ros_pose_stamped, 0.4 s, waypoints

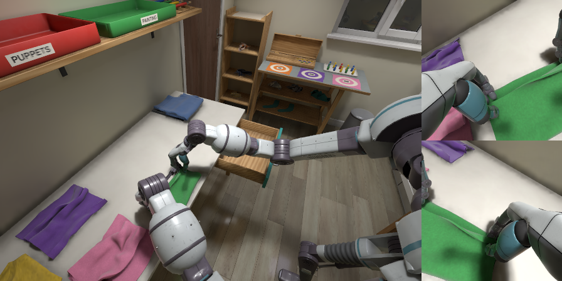R 825 -69 848, -23 11 -97, 97 0 -23, 8, tips 22 45 153, 30 74 154, 6 73 155. L 824 150 846, -23 -11 -97, -97 1 23, 17, tips 22 -39 153, 30 -76 154, 6 -76 154. Base. Camera 462 468 1649, 27 -68 -68, -91 -40 4
right_pose: {position: {x: 0.8246, y: -0.0691, z: 0.8476}, orientation: {x: -0.706, y: -0.696, z: 0.043, w: 0.124}}
right_gripper: {position: 0.0080}
right_thumb: {thumb_x: 0.0222, thumb_y: 0.0450, thumb_z: 0.1527}
right_index: {index_x: 0.0301, index_y: 0.0739, index_z: 0.1544}
right_middle: {middle_x: 0.0056, middle_y: 0.0728, middle_z: 0.1545}
left_pose: {position: {x: 0.8243, y: 0.1503, z: 0.8461}, orientation: {x: 0.704, y: -0.699, z: -0.042, w: 0.122}}
left_gripper: {position: 0.0166}
left_thumb: {thumb_x: 0.0217, thumb_y: -0.0391, thumb_z: 0.1533}
left_index: {index_x: 0.0300, index_y: -0.0763, index_z: 0.1541}
left_middle: {middle_x: 0.0057, middle_y: -0.0759, middle_z: 0.1544}
base: {forward: 0.0000, left: 0.0000, turn_left: 0.000}

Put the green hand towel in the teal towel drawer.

right_pose: {position: {x: 0.8584, y: -0.0693, z: 0.8472}, orientation: {x: -0.707, y: -0.700, z: 0.021, w: 0.104}}
right_gripper: {position: 0.0209}
right_thumb: {thumb_x: 0.0216, thumb_y: 0.0360, thumb_z: 0.1528}
right_index: {index_x: 0.0301, index_y: 0.0800, index_z: 0.1545}
right_middle: {middle_x: 0.0056, middle_y: 0.0799, middle_z: 0.1541}
left_pose: {position: {x: 0.8574, y: 0.1497, z: 0.8452}, orientation: {x: 0.705, y: -0.702, z: -0.020, w: 0.100}}
left_gripper: {position: 0.0254}
left_thumb: {thumb_x: 0.0213, thumb_y: -0.0334, thumb_z: 0.1534}
left_index: {index_x: 0.0296, index_y: -0.0819, index_z: 0.1542}
left_middle: {middle_x: 0.0057, middle_y: -0.0826, middle_z: 0.1544}
